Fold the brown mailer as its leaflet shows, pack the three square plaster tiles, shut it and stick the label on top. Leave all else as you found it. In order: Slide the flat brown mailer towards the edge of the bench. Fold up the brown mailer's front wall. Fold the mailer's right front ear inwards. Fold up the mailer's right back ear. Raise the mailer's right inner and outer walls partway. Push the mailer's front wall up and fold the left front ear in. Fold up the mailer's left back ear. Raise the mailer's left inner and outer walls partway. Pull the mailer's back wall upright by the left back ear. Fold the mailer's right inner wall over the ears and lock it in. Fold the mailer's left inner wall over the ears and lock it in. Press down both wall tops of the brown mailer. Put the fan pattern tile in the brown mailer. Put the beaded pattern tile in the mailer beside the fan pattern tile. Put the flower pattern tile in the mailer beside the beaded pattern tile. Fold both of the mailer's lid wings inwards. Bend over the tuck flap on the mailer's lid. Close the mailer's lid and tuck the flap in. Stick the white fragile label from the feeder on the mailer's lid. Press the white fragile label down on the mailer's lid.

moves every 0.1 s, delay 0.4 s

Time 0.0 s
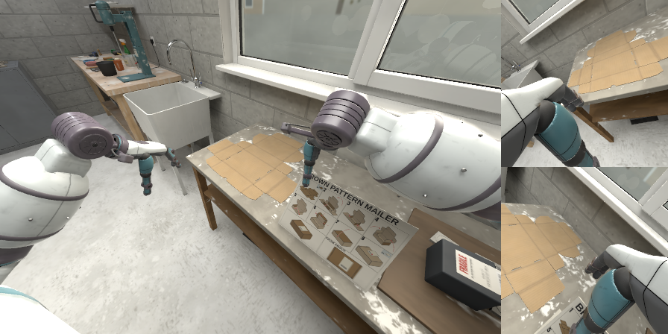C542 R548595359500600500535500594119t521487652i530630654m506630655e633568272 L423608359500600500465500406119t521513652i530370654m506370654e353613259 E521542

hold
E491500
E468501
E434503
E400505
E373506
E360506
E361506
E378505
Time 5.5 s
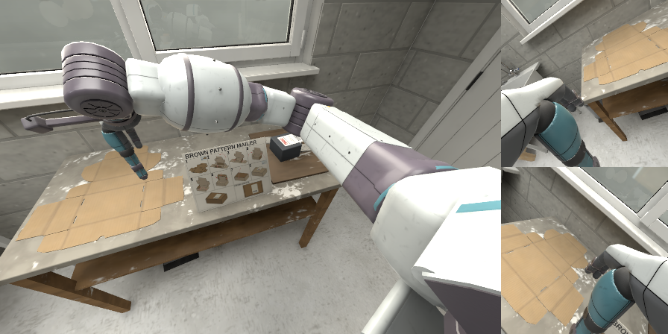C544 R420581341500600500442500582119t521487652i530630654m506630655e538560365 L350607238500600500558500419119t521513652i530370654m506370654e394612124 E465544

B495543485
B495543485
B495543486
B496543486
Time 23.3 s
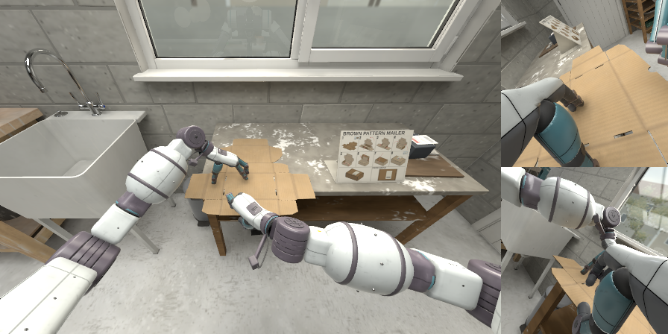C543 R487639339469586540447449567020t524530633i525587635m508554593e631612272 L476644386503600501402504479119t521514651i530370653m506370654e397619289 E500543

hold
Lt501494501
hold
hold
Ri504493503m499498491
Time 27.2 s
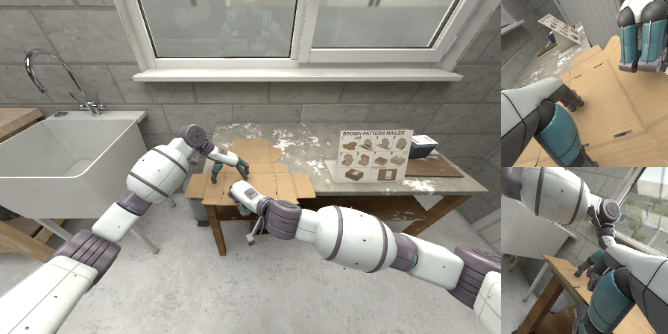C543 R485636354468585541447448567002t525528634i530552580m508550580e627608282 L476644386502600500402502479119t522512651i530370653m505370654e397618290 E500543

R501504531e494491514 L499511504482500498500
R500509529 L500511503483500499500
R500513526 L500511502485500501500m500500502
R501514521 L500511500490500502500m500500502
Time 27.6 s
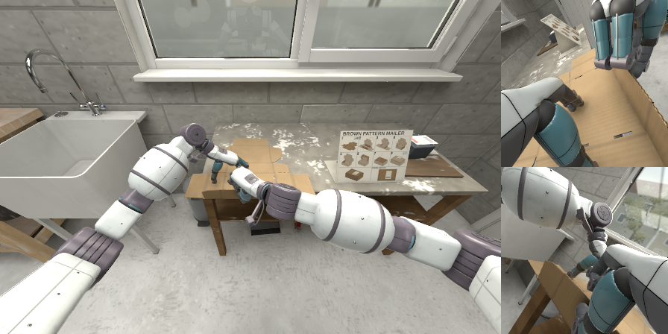C543 R485631365468585541447448567002t526528634i530552580m508550580e626604288 L476643386505599490402503479119t522512651i530370653m505369654e400616294 E500543

R501514516 L501512499
R501511511
R501508507
R500501499 L501512498498501505500
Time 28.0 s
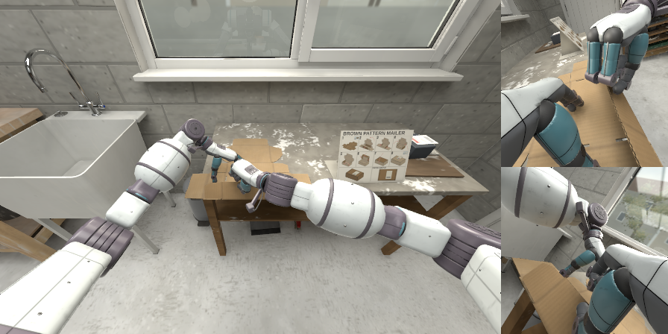C543 R485634375468586541447448567001t525529633i530552580m508550580e623602291 L476643387511595472403505478119t522510652i530370653m506369654e405614298 E500543

R500493489 L501512498499501505500
R500489478e508498494 L502512496505501506500
R500490470e509499491 L502512494512501508500m500500501
R500496468e508504489 L502513493516501508500t498499500
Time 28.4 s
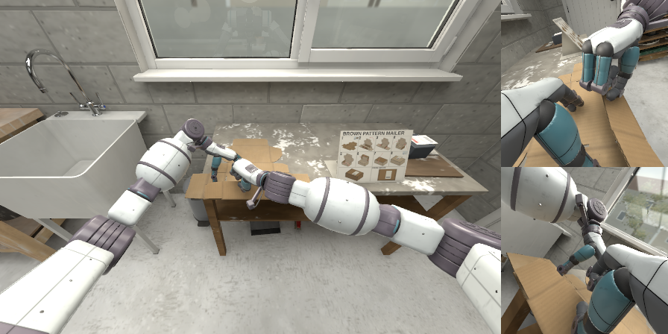C543 R485636378468586540447448568001t527530632i530552580m508550580e622603292 L476643388512595472403506477119t522509652i530370653m505370654e405614298 E500543

R501502470e508506487 L501513494515500508500m499499501
R517506475496496496500 L501513496510500506500
R537506480492490492500 L500512498504501504500
R551505484489486489500 Lt499499500
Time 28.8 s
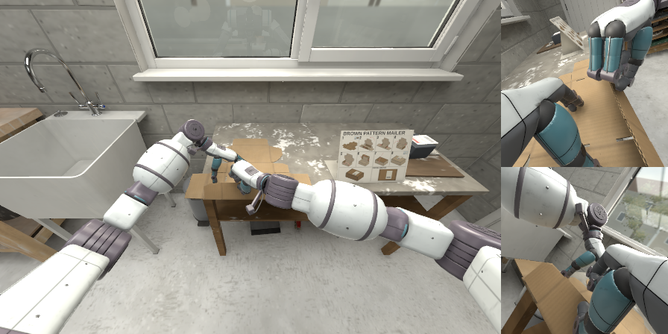C543 R485631367468585541447448567000t525531633i530552580m508550580e626603288 L476643387508599486403504478119t523510652i530370653m506370655e400617293 E500543

R554506484488485489500
R553504484487486489500
R552504485487486489500e529433493 Lt498498500
R537502491491490492500e518451496
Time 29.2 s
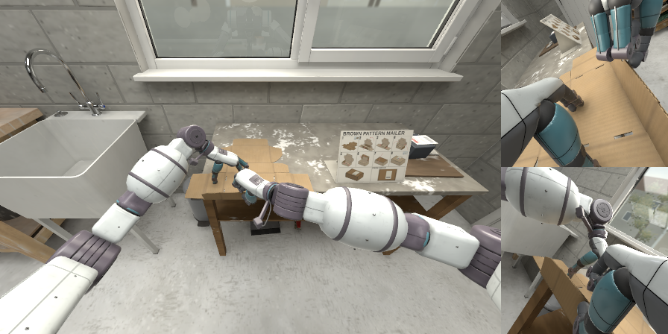C543 R495633356471590533438456565000t524531633i530552580m508550580e639590284 L477644386503600500402503478119t523510652i530370653m506370655e397618289 E500543

R517501497 L500512500499500502500
R503502500497499499500
Lt498498500m500499500
Lt498498501
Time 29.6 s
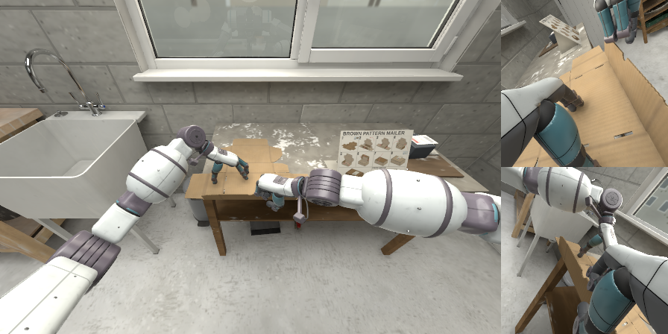C543 R516635349481597515421476557000t524531633i530552580m508550580e651566280 L476644386503600500402503478119t523509651i530370653m506370655e397618289 E500543

hold
hold
hold
R501502502500499500500 Lt497498500
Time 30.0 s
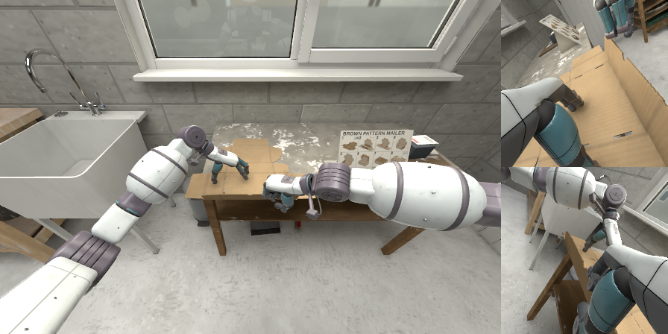C543 R518635348482598512420479556000t524531633i530552580m508550580e651564281 L477644386503600500402503478119t522510651i530370653m506370655e397618289 E500543

R507505502499493499500
R515509503499486499500
R519510504499483499500
R519510505499482499500
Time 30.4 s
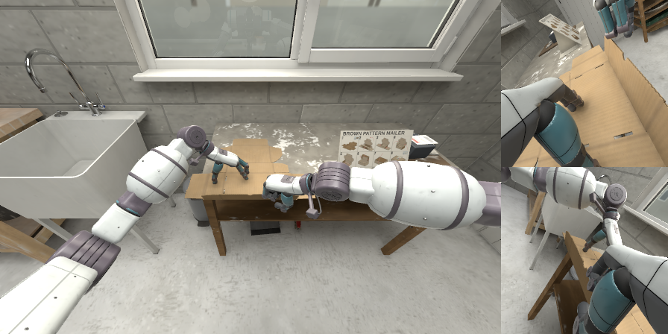C543 R518635348482598512420479556000t524531633i530552580m508550580e651564281 L477644386502600500402502478119t522510652i530370653m506370654e397618289 E500543

R519510506499482499500
R519510506498482499500e500510498
R517506512498485499500m500500499e498516499
R514498521499490499500e495509505
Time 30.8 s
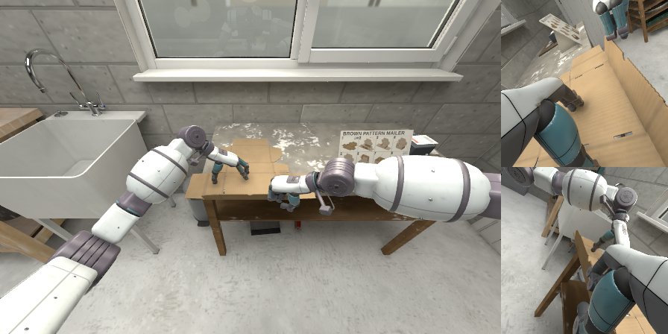C543 R525638349482598508409481537000t524531633i530552580m508550580e652557281 L477644386502600500402503478119t522510652i530370653m506370654e397618289 E500543

R509492529
R502491529499498500500
R494492528
R487493526
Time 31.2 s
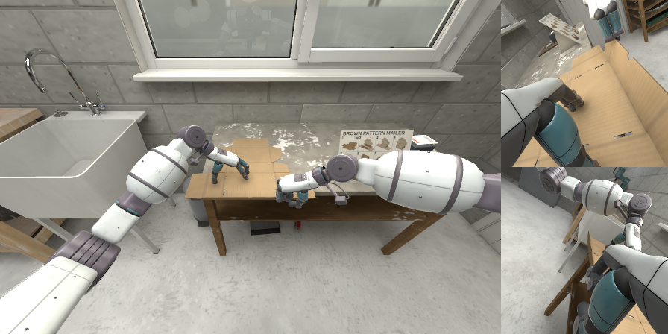C543 R532639353482598504403482518000t524531633i530552580m508550580e651561281 L476644386503600500402503478119t522510652i530370653m506370654e397618289 E500543

R482493522
R478495517e484495521 Lm500498501
R475497512e485495519
R474499507
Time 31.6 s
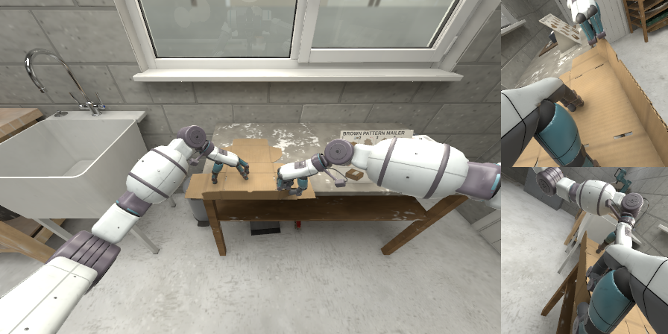C543 R530635364482598503403482516001t525529633i530552580m508550580e646562288 L476644386502600500402502478119t522510652i530370653m506370654e397618289 E500543

R475501502
R478503498 Lm500498501
R481504495
R486505494
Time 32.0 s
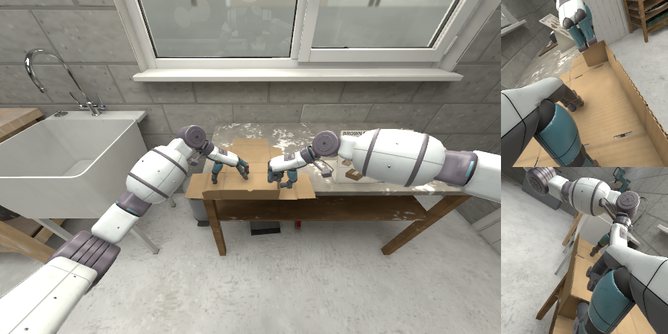C543 R521633369482598502403482516001t524529634i530552580m508550580e640561295 L477644386503600500402503478119t522510652i530370653m506370654e397618289 E500543

R490504495
R495503498
R504501503
R514499509e505496496
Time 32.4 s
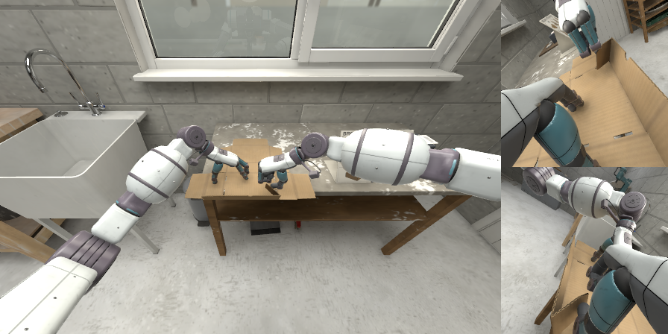C543 R513634367482598503403482516001t524530633i530552580m508550580e637561299 L477644386503600500403503478119t522510652i530370653m506370655e397618289 E500543

R522498511
R526499508
R526501503
R524503499
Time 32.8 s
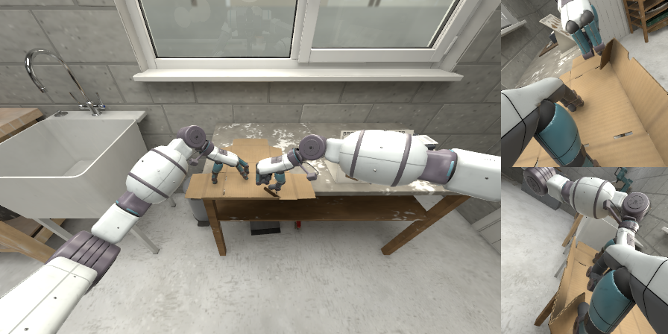C543 R514634367482598503403482516000t524530633i530552580m508550580e637561298 L477643386503600500403503478119t522509652i530370653m506370655e397618289 E500543

R520504496 Lm500498500
R518505493
R520505506499498497500e503496497
R525504528499493493500e489494514
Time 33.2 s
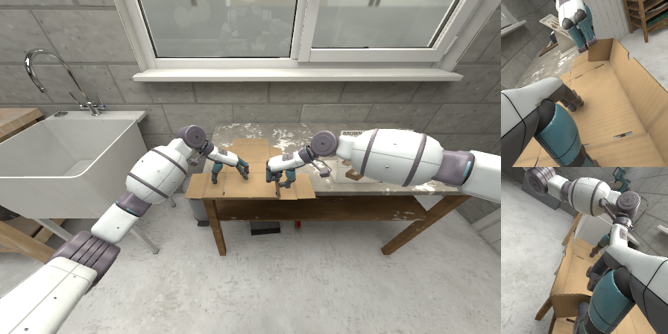C543 R524633368482598503403482516000t524530633i530552580m508550580e642561293 L476643386503600500403503478119t522510652i530370653m506370655e397618289 E500543

R527503546499490490500e478495526
R527505551498489488500e471496532
R522508552499491488500e465496536
R513514554499494488500e459497538
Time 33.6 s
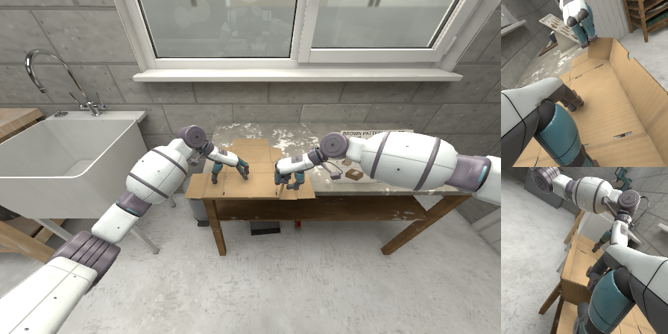C543 R533635371486599502402486512000t524530633i530552580m508550580e643561292 L476644386502600501403503478119t522510652i530370653m505370654e397619289 E500543

R504520555500497487500e452500540
R497524554500499487500e446501540
R495518542500500490500
R497509521
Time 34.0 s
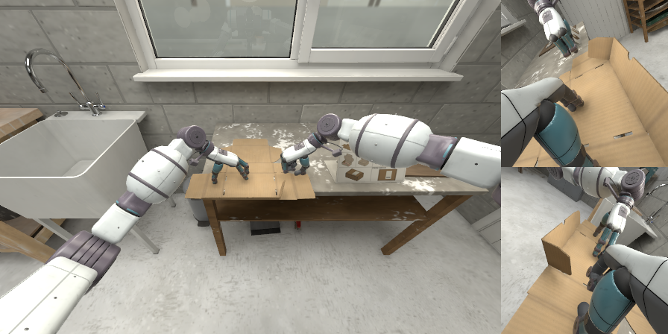C543 R543638391501600500400501500000t524530633i530552580m508550580e630560305 L476644386502600500403503478119t522510652i530370653m506370654e397618289 E500543

hold
hold
R499502502
hold
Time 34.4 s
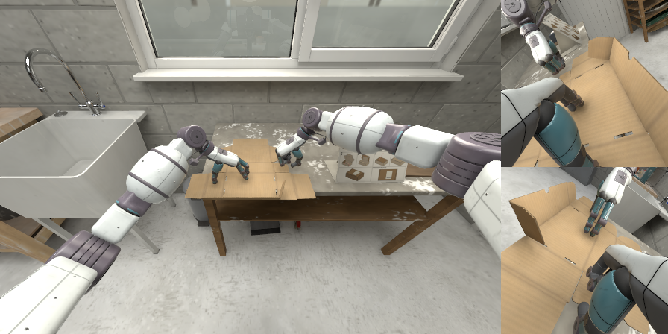C543 R543644406513599499401513499000t524530633i530552580m508550580e613561316 L477644386502600500402502478119t522509652i530370653m506369654e397618289 E500543

R499502502
hold
hold
hold
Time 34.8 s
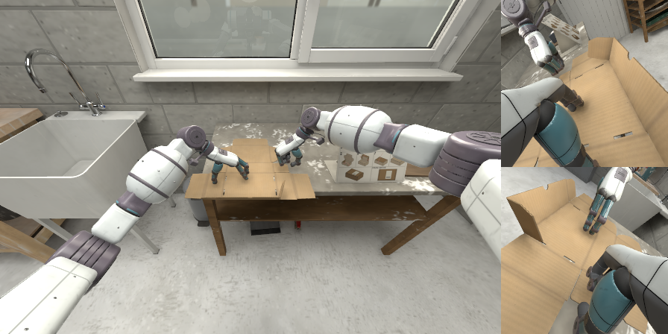C543 R542644407514599500401514499000t524530633i530552580m508550580e613561317 L477644386503600500403503478119t522510652i530370653m506370654e397618289 E500543

hold
Lt498499500
Lm500499501
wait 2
R501508502
R502516503
R501520503500500500500
R500516502
R500510501 Lm500498501
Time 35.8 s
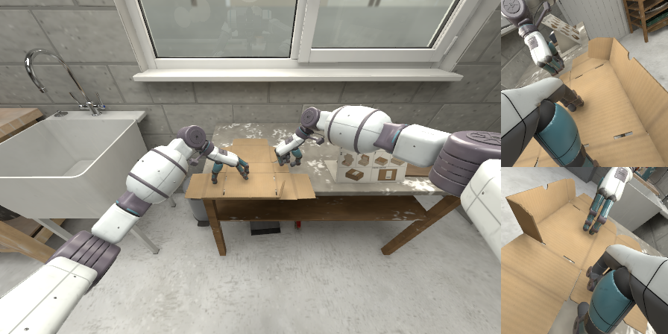C543 R542644407514599500401514499000t524530633i530552580m508550580e613561317 L477644386503600500402503478119t522510651i530370653m506370654e397618289 E500543

hold
hold
hold
R496504501
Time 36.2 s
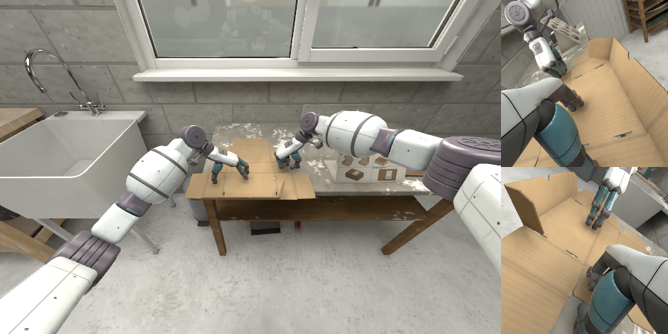C543 R543650407514599500401514499000t524530633i530552580m508550580e611564317 L477644386503600500402503478119t522510651i530370653m506370655e397618289 E500543

R491504501
R488504501
R490504501 Lm500498500
R492501501
R493498501
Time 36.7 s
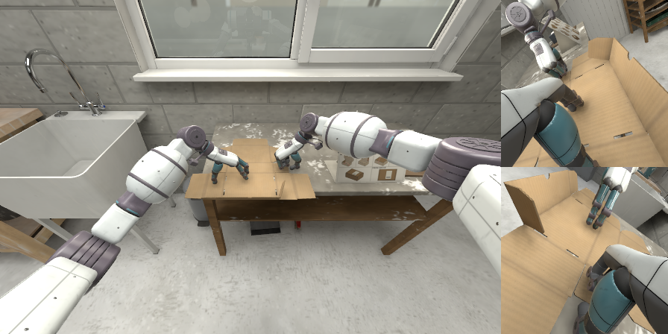C543 R542650407514599500401514499001t524530633i530552580m508550580e611564317 L476644386503600501403503478119t522510651i530370653m506370655e397618289 E500543

R493493501e500493501
R493489501e500490502
R491486501 Lm500497500
R489487501 Lt498497501
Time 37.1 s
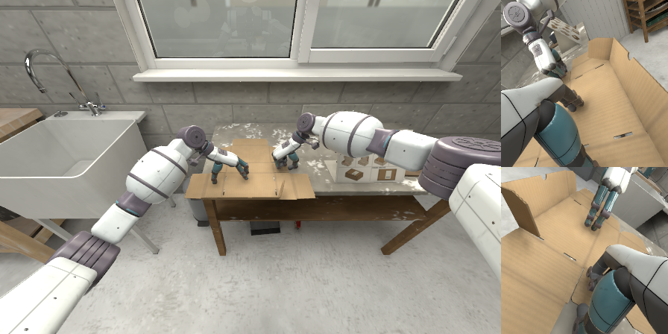C543 R539649407514599500401514500003t524527635i530552580m508550580e610564318 L476644386503600501403503478119t522511651i530370653m506370654e396618289 E500543

R487486501
R484486501
R483488501
R482491501 Lm501497501
